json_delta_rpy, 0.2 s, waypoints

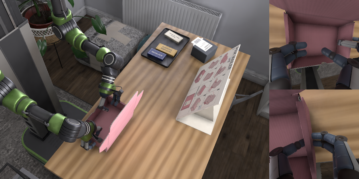R 469 -128 832, 11 -1 -99, -6 -100 0, 4, tips 0 -20 127, 12 1 128, -12 2 130. L 461 42 909, 27 -22 -94, -9 -97 21, 35, tips 0 27 130, 12 -25 131, -12 -25 130. Base. Camera 850 -451 1900, -28 53 -80, 86 51 3

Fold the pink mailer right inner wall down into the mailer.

{"right": {"position": {"x": 0.1, "y": 0.0, "z": -0.6}, "rotation": {"roll": 0.1, "pitch": 0.3, "yaw": 0.0}, "grip": 0.00, "thumb": {"thumb_x": 0.0, "thumb_y": 9.1, "thumb_z": -4.1}, "index": {"index_x": 0.0, "index_y": -6.0, "index_z": -2.2}, "middle": {"middle_x": 0.0, "middle_y": -9.1, "middle_z": -7.1}}, "left": {"position": {"x": -14.9, "y": -47.8, "z": 2.4}, "rotation": {"roll": -10.1, "pitch": -5.8, "yaw": 0.8}, "thumb": {"thumb_x": 0.0, "thumb_y": -0.1, "thumb_z": 0.0}, "index": {"index_x": 0.0, "index_y": 0.5, "index_z": 0.0}, "middle": {"middle_x": 0.0, "middle_y": 0.5, "middle_z": 0.0}}}
